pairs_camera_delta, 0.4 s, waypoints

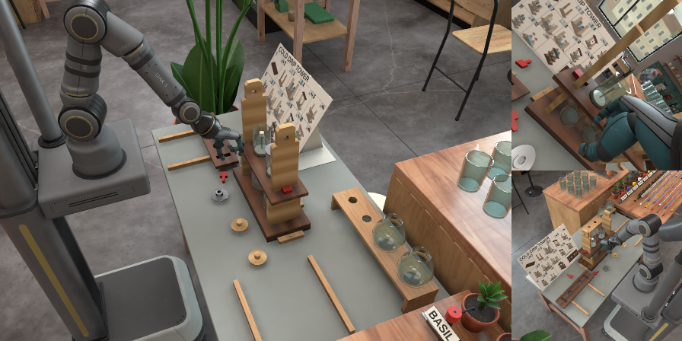R -71 -46 1280, 7 77 63, 95 -24 19, 25, tips 12 13 104, 12 66 105, 5 36 62. Base. Camera 1011, -3 -74 -67

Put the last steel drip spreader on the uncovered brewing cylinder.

position x=-47 y=+90 z=+97 rotation rx=+2.4 ry=-14.8 rz=-9.6 grip=+1 thumb thumb_x=+0 thumb_y=+0 thumb_z=+0 middle middle_x=+0 middle_y=+0 middle_z=+0 | base forward=+0 left=+0 turn_left=+0.0
